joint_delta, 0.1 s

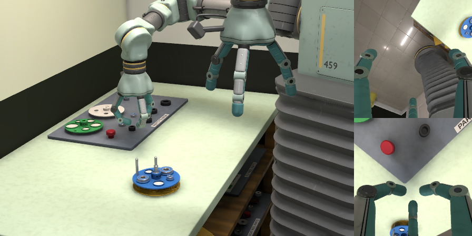R joints 107 92 -118 117 -125 97 47, 320 -492 867, 0 1 -100, -63 78 0, 27, tips 0 -22 132, 19 11 133, -19 11 133. L joints 118 14 -99 78 -101 115 -66, 517 44 1122, 0 0 -100, 0 -100 0, 142, tips 0 82 147, 71 -41 147, -71 -41 147. Torso joints 337. Base. Camera 1269 656 1430, -65 -68 -34, -72 69 -1

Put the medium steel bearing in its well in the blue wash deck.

R534574476417477518421501t500500500i500500500m500500500 L500500499499500501499500 B500500500
